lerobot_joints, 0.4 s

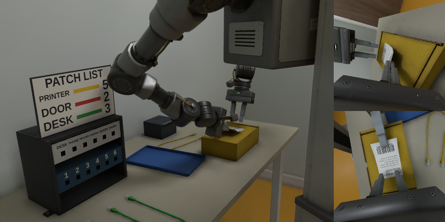R joints 80 24 -118 86 -45 12 33, 484 -140 116, -18 33 -93, 87 49 0, 30. L joints 56 19 -124 97 25 -27 -29, 439 -53 103, 43 -75 -50, -24 44 -87, 0. Torso joints 905. Base. Camera -513 625 501, 88 -39 -27, -42 -91 -4
{"right_j1.pos": 79.8, "right_j2.pos": 24.4, "right_j3.pos": -118.3, "right_j4.pos": 86.0, "right_j5.pos": -45.0, "right_j6.pos": 11.6, "right_j7.pos": 33.0, "right_grip.pos": 27, "left_j1.pos": 56.1, "left_j2.pos": 19.3, "left_j3.pos": -124.3, "left_j4.pos": 97.5, "left_j5.pos": 24.7, "left_j6.pos": -27.1, "left_j7.pos": -29.2, "left_grip.pos": 0, "t1.pos": 905.4, "forward.pos": 0.0, "left.pos": 0.0, "turn_left.pos": 0.0}

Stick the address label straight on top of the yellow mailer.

{"right_j1.pos": 76.3, "right_j2.pos": 22.1, "right_j3.pos": -118.7, "right_j4.pos": 83.2, "right_j5.pos": -43.1, "right_j6.pos": 9.9, "right_j7.pos": 32.5, "right_grip.pos": 27, "left_j1.pos": 53.7, "left_j2.pos": 20.1, "left_j3.pos": -121.3, "left_j4.pos": 96.5, "left_j5.pos": 23.0, "left_j6.pos": -26.0, "left_j7.pos": -31.0, "left_grip.pos": 0, "t1.pos": 906.0, "forward.pos": -0.1, "left.pos": 0.0, "turn_left.pos": 0.0}
